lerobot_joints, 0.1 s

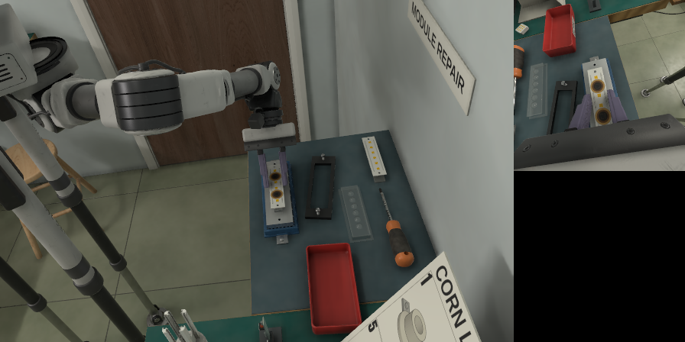R joints 69 110 -113 120 -96 98 161, 583 -243 59, -27 -58 -77, -91 41 1, 29. Torso joints 671. Camera 358 -880 759, 20 69 -70, 89 -43 -16
{"j1.pos": 69.5, "j2.pos": 110.2, "j3.pos": -112.8, "j4.pos": 119.9, "j5.pos": -95.7, "j6.pos": 98.3, "j7.pos": 160.6, "grip.pos": 27, "t1.pos": 671.0}

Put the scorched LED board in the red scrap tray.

{"j1.pos": 73.2, "j2.pos": 112.1, "j3.pos": -112.0, "j4.pos": 118.9, "j5.pos": -96.1, "j6.pos": 97.1, "j7.pos": 155.7, "grip.pos": 23, "t1.pos": 671.0}
